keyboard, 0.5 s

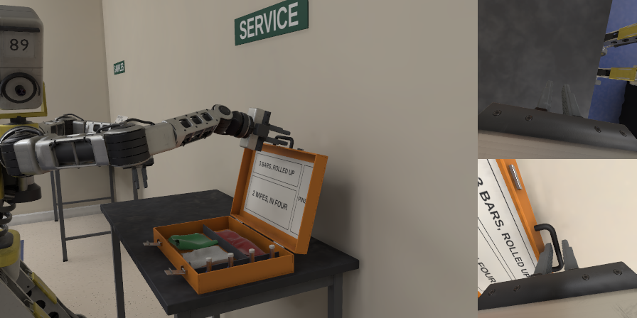R 124 138 1244, 86 30 42, 27 -95 13, 19. L -374 343 1614, 17 93 -33, -91 2 -41, 19. Base. Camera 450, 0 16 99, 100 3 0

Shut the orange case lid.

R> x8
